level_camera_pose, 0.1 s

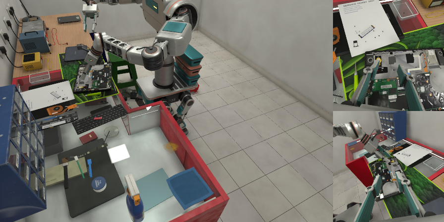R -498 547 1379, 5 50 -86, -100 0 -6, 42. L -477 706 1076, -54 84 2, 8 2 100, 54. Camera 1595, 2 68 73, 100 -3 0
R375637595505550414400500494042 L381676519446584502508502600054

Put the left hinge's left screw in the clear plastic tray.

L397676516456590505513500599054
